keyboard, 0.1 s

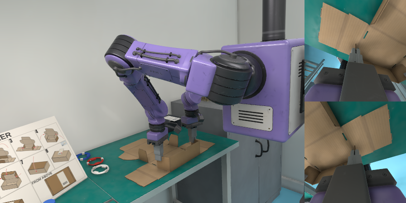R 158 443 1090, -2 100 3, 87 0 48, 2. L -11 443 927, -3 100 2, 53 0 85, 2. Base. Camera 504, -2 21 98, 100 9 0

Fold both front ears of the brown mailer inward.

R> a5 f1 s7 i1 q12 j1 x2 L> d9 w4 i1 e11 j1 x1
